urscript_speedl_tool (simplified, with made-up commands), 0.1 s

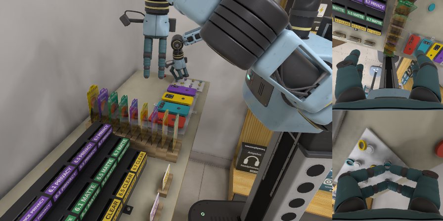R 115 548 1222, 15 98 8, -49 0 87, 6, tips 19 -11 109, 19 11 109, -19 6 107, -19 -6 107. L -16 232 608, 0 100 0, -1 0 100, 112, tips 19 66 131, 19 -66 131, -19 -66 131, -19 66 131. Base. Camera 568, 4 53 85, 100 -7 0

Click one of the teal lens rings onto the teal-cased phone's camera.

right: speedl(in_tool([0.081, -0.101, -0.139, 0.00, 0.00, 0.00]), a=5)
right: rq_move(255)
right: set_thumb([0.000, 0.000, 0.000])
right: set_index([0.000, -0.019, -0.004])
right: set_middle([0.000, 0.000, 0.000])
right: set_ring([0.000, 0.000, 0.000])
left: speedl(in_tool([-0.005, -0.001, -0.002, 0.00, 0.00, 0.00]), a=5)
left: rq_move(0)
left: set_thumb([0.000, 0.000, 0.000])
left: set_index([0.000, 0.000, 0.000])
left: set_middle([0.000, 0.000, 0.000])
left: set_ring([0.000, 0.000, 0.000])
set_base([0.000, 0.000, 0.00])
